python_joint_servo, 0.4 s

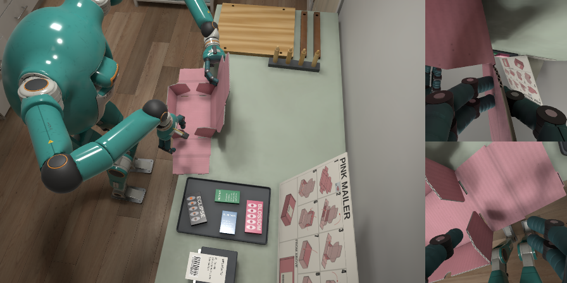R joints 108 81 -88 124 -83 62 -5, 438 -177 101, 9 24 -97, -33 -91 -25, 73, tips 0 -47 146, 12 43 147, -12 44 147. L joints 92 74 -97 99 28 29 -37, 547 98 102, 29 -92 -25, 95 31 -8, 0, tips 0 6 145, 12 -9 146, -12 -7 145. Torso joints 423. Base. Camera 692 -752 1095, -11 50 -86, 99 16 -3
right.servo_j([1.886, 1.411, -1.532, 2.158, -1.446, 1.074, -0.092])
right.gripper.move(0.073)
right.move_thumb(0.000, -0.047, 0.146)
right.move_index(0.012, 0.043, 0.147)
right.move_middle(-0.012, 0.044, 0.147)
left.servo_j([1.597, 1.285, -1.691, 1.733, 0.497, 0.515, -0.653])
left.gripper.move(0.000)
left.move_thumb(0.000, 0.006, 0.145)
left.move_index(0.012, -0.009, 0.146)
left.move_middle(-0.012, -0.007, 0.145)
torso.move(0.423)
base.move(0.000, 0.000, 0.000)

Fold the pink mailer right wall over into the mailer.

right.servo_j([1.607, 1.680, -1.509, 2.101, -0.960, 0.801, -0.297])
right.gripper.move(0.056)
right.move_thumb(0.000, -0.039, 0.146)
right.move_index(0.012, 0.035, 0.147)
right.move_middle(-0.012, 0.034, 0.147)
left.servo_j([1.600, 1.284, -1.693, 1.734, 0.494, 0.509, -0.654])
left.move_thumb(0.000, -0.021, 0.128)
left.move_index(0.012, 0.014, 0.133)
left.move_middle(-0.012, 0.008, 0.139)
